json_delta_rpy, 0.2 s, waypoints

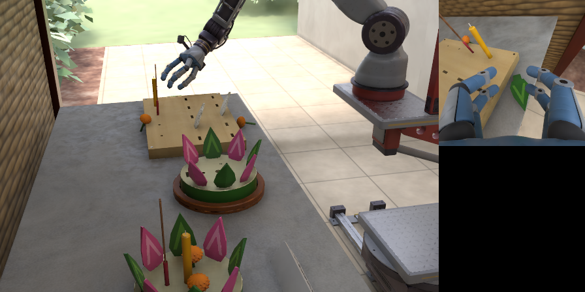R 925 -223 890, 70 46 -55, 44 -88 -17, 50, tips 18 -33 146, 18 33 146, -18 33 147, -18 -33 147. Base. Camera 1037 1342 1379, -15 -89 -43, -98 18 -2

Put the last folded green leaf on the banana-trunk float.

{"arm": {"position": {"x": 1.1, "y": -4.5, "z": -0.3}, "rotation": {"roll": -4.1, "pitch": -7.2, "yaw": 6.3}, "grip": 0.40, "thumb": {"thumb_x": 0.0, "thumb_y": -0.1, "thumb_z": 0.0}, "index": {"index_x": 0.0, "index_y": 0.3, "index_z": 0.0}, "middle": {"middle_x": 0.0, "middle_y": 0.3, "middle_z": 0.0}, "ring": {"ring_x": 0.0, "ring_y": -0.3, "ring_z": 0.0}}}
